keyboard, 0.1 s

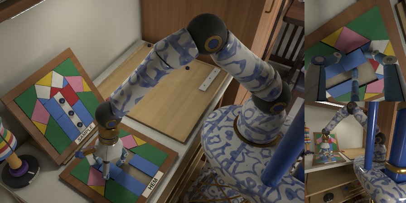R -152 815 463, -12 99 -6, 3 7 100, 55, tips 0 -36 146, 31 17 146, -31 17 146. Base. Camera 845, -1 73 68, 100 1 0

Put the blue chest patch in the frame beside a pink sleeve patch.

> a1 s1
